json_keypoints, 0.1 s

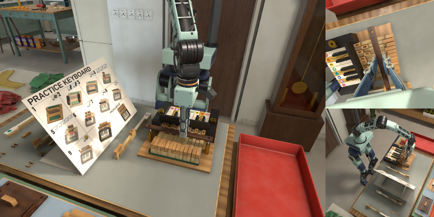R 577 162 120, 1 1 -100, 100 4 1, 19. Base. Camera 1150 294 579, -79 -30 -54, -35 94 0
{"arm": {"points": [575.9, 160.8, 239.7, 557.4, 161.2, 119.6, 596.1, 162.7, 119.9]}, "base": [0.0, 0.0, 0.000]}

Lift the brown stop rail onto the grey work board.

{"arm": {"points": [613.9, 155.4, 249.0, 600.4, 155.9, 128.9, 628.7, 157.0, 129.0]}, "base": [0.1, -0.1, 0.000]}
